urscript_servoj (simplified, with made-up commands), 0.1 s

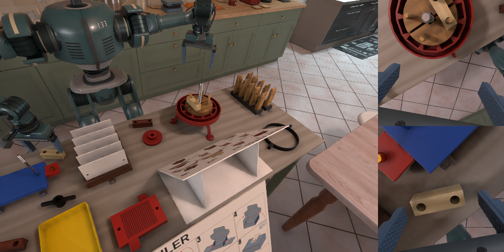R joints 87 73 -107 128 77 -75 87, 332 -288 57, -1 0 -100, -51 -86 1, 98. L joints 120 81 -97 114 106 -109 -8, 349 377 287, -1 -2 -100, -70 -72 2, 110. Torso joints 383. Base. Camera 987 -61 677, -58 39 -71, 50 86 6
right: servoj([1.5223, 1.2677, -1.8710, 2.2298, 1.3486, -1.3137, 1.5233])
right: rq_move(28)
left: servoj([2.1021, 1.4062, -1.6846, 1.9969, 1.8503, -1.8997, -0.1330])
left: rq_move(0)
set_torso([0.383])
set_base([0.000, 0.000, 0.0000])

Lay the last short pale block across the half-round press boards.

right: servoj([1.5070, 1.2688, -1.8558, 2.2299, 1.3453, -1.3171, 1.5239])
left: servoj([2.0989, 1.4052, -1.6868, 1.9988, 1.8464, -1.8957, -0.1309])
set_torso([0.384])
